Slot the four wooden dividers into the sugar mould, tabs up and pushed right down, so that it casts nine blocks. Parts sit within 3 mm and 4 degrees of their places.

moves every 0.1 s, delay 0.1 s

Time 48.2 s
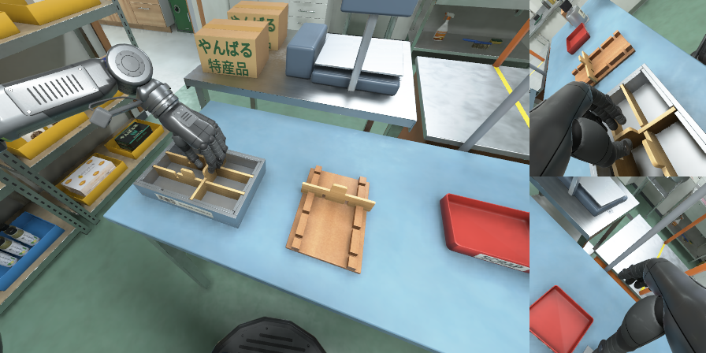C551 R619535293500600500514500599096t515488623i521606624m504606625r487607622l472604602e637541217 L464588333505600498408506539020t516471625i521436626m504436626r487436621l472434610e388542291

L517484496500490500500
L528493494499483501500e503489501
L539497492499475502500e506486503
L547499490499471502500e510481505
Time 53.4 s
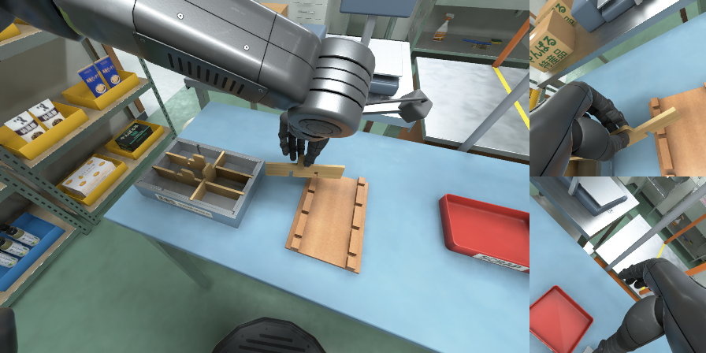C551 R619536293500600500514500599096t515488623i521606624m504606625r487607622l472604602e636541217 L517576324499600498502498400002t515462624i521445626m503444625r487451622l472449610e445498295

L445499513499473503500e475504501
L445499513499473503500
L444499513500472503500
L445499513500472503500
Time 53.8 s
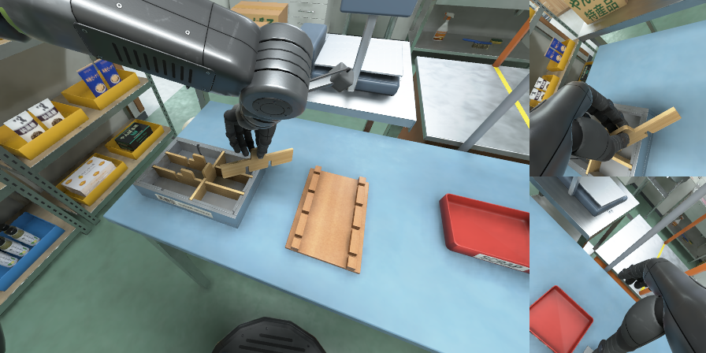C551 R619535293500600500514500599096t515488623i521606624m504606625r487607622l472604602e636541217 L490576331497600496547498412002t515462624i521445626m503444625r487451622l472449610e430499295

L445499513500473502500e480501495
L445499514500473503500e481501495
L445499514500473503500e482503496
L447499513500474503500e483505497
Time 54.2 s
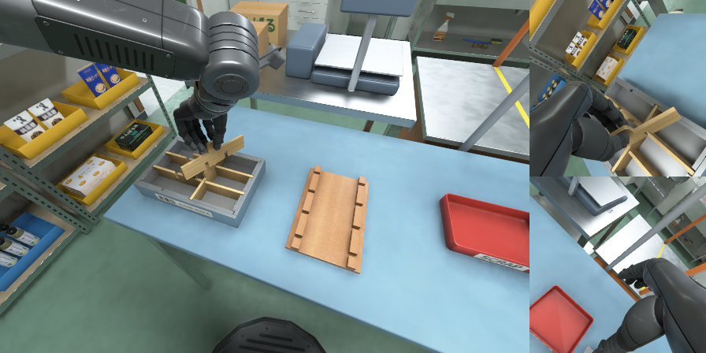C551 R619535293500600500514500599096t515488623i521606624m504606625r487607622l472604602e636541217 L469576336496600495575500434002t515462624i521445626m503444625r487451622l472449610e423499293

L452500511500476503500e485505498
L461501509500481502500e490505500
L471502507500486502500
L481504504500491502500
